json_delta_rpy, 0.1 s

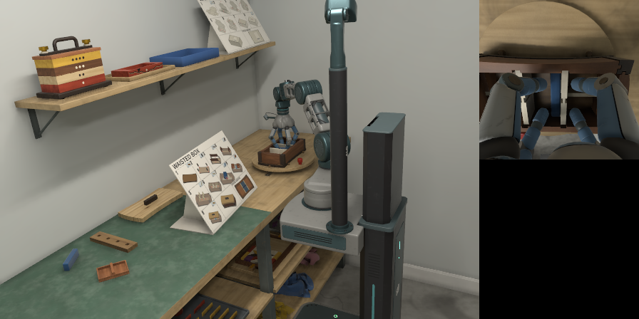R 441 -482 92, 1 0 -100, -71 -71 -1, 62, tips 0 -40 157, 41 0 157, 0 41 158, -41 0 157. Base. Camera -485 1410 817, 50 -79 -35, -86 -51 -9

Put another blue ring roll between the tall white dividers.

{"arm": {"position": {"x": -0.1, "y": 0.3, "z": 6.2}}}
